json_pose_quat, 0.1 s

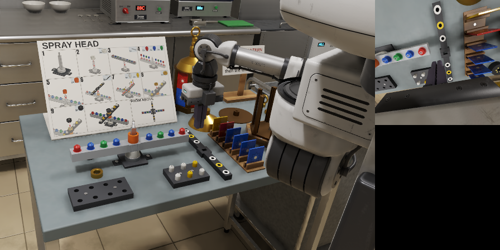R 645 -251 108, 0 1 -100, -37 -93 -1, 1. Base. Camera 76 507 590, 56 -69 -46, -75 -66 9
{"arm": {"position": [0.645, -0.251, 0.108], "rotation": [0.003, -0.982, 0.189, -0.001], "gripper": 0.001}, "base": [0.000, 0.000, 0.000]}

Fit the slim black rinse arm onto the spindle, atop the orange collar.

{"arm": {"position": [0.634, -0.271, 0.068], "rotation": [0.004, -0.982, 0.188, -0.001], "gripper": 0.037}}
